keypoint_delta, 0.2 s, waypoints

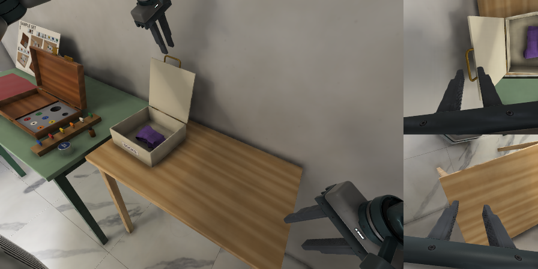R 251 424 171, -18 94 29, -54 -34 77, 49. L -110 242 747, 25 90 36, -50 44 -75, 28. Base. Camera 1405, 5 67 74, 100 -8 0

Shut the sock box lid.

R499499500500500499500501499 L502502502501498504500497504 B500499500
